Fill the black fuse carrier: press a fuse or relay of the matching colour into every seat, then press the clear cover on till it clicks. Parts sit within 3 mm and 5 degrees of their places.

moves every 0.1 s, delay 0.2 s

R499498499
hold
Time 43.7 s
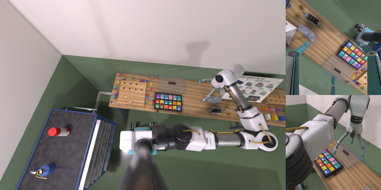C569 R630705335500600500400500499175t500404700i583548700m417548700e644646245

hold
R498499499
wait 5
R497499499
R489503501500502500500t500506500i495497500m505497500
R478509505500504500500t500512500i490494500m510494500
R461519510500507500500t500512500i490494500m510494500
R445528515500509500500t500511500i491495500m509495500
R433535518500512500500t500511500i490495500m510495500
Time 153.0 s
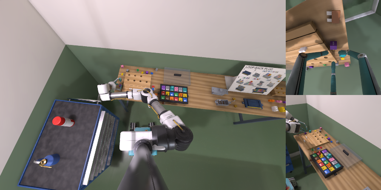C569 R440756381526579556438470572041t500473700i524513700m477514700e510696323

R501499500
R502499500
hold
R501499499
hold
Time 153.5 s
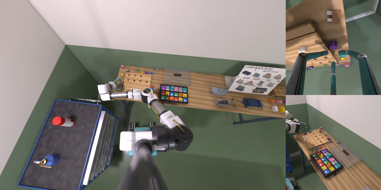C569 R440756381526579556438469572041t500473700i524513700m477514700e511696323

hold
Re500493504
Re500482510
Re500471515
R500499499e499464516
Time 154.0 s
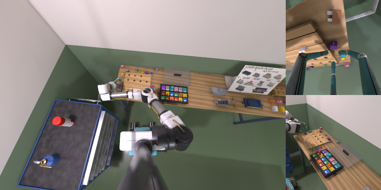C569 R440756381526579556438469572041t500473700i524513700m477514700e511694324

Re498460515
Re495458513
Re494461510
hold
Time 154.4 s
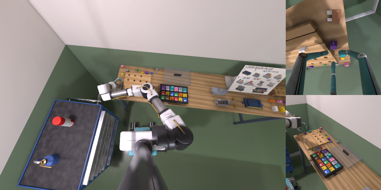C569 R440756381526578556438469572041t500473700i524513700m477514700e511686328

hold
hold
R501499499
hold
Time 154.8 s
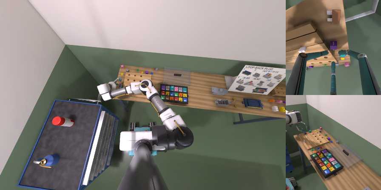C569 R440756381526579556438469572041t500473700i524513700m477514700e509675330

hold
R500506500500501500500
R500513500
R500519500
R500521500
R500520499e495509494
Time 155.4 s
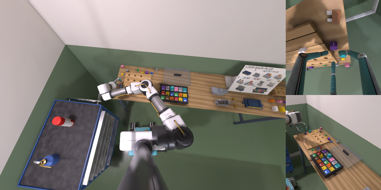C569 R440758381527579555439470573041t500473700i524513700m477514700e509677330

R500518499
R500512499
R500506499
hold
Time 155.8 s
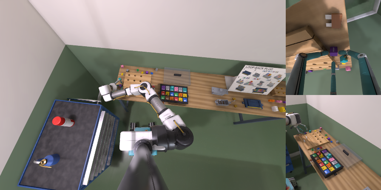C569 R440766381527579555439470573040t500475699i524513700m477514700e507681328

hold
Rt500498501
hold
Rt500505500i495497500m505497500
hold
Ri495497500m505497500
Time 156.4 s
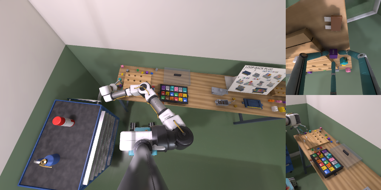C569 R440767381527579555439470573038t500475700i522513700m478513700e507681328

Rt500505499i494497498m505497498
hold
Rt500506499i494495498m504498499
Ri496494499
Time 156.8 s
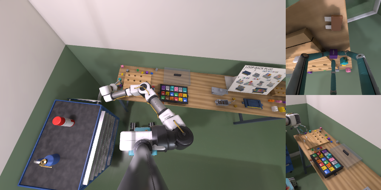C569 R440767381527579555439470573028t500479700i518512700m484509699e507681328

hold
Rt500503499i497495499m500499500
Ri497495499m499500500
R500497499t500502499i498496499m498501500
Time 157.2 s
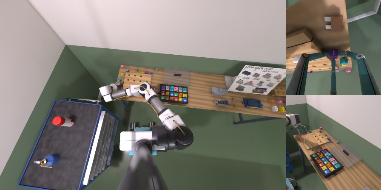C569 R440767381527579555439470573026t500480700i519512700m486508698e507681328

R501488499
R506477499500502501500t500502500i498497499m498501501
R524469499498507506500t500503499i496496498m501500500
R545466500497513511500t500504499i495494498m502499499e559484530
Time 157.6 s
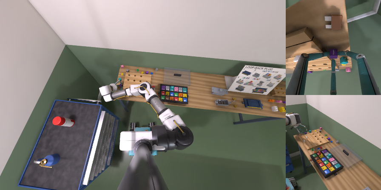C569 R440764381527579555439470573028t500479700i519512700m484509699e508680328

R567471501495519516500i496495498m502499499e584488533
R581478501494523519500e597494527
R587484500492525520500t500505499i495495498m501499500e604501517
R590487500491527519500e604504507
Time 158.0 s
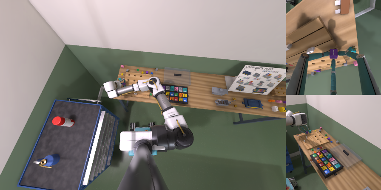C569 R455756381524584549454466582027t500479699i519511699m486509698e523676336

R590488500491528518500e601506498
R589489500490528517500t500504499e598505490
R588489499490529515500t500503499i497495499m499501500e593503482
R588489499489529514500i498495499e588500476
